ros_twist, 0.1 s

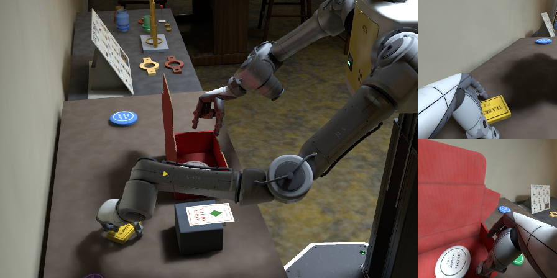R 548 -73 124, 24 34 -91, 81 -59 -1, 40, tips 12 12 137, 17 89 139, 7 47 75, -11 44 67. L 770 272 19, -16 -36 -92, -91 42 0, 48, tips 11 -5 134, 16 -91 136, 7 -47 80, -11 -43 72. Base. Camera 585 1376 948, -3 -86 -51, -100 3 1

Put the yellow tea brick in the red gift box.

right_twist: {linear: {x: -0.068, y: -0.215, z: -0.059}, angular: {x: -0.01, y: -0.03, z: -0.43}}
right_gripper: {position: 0.044}
right_thumb: {thumb_x: 0.007, thumb_y: -0.076, thumb_z: -0.017}
right_index: {index_x: 0.000, index_y: 0.082, index_z: -0.020}
right_middle: {middle_x: 0.000, middle_y: 0.000, middle_z: 0.037}
right_ring: {ring_x: 0.000, ring_y: 0.000, ring_z: 0.022}
left_twist: {linear: {x: 0.000, y: 0.000, z: 0.000}, angular: {x: 0.00, y: 0.00, z: 0.00}}
left_gripper: {position: 0.045}
left_thumb: {thumb_x: 0.000, thumb_y: 0.000, thumb_z: 0.000}
left_index: {index_x: 0.000, index_y: 0.012, index_z: 0.000}
left_middle: {middle_x: 0.000, middle_y: 0.000, middle_z: 0.000}
left_ring: {ring_x: 0.000, ring_y: 0.000, ring_z: 0.000}
cmd_vel: {linear: {x: 0.000, y: 0.000}, angular: {z: 0.00}}
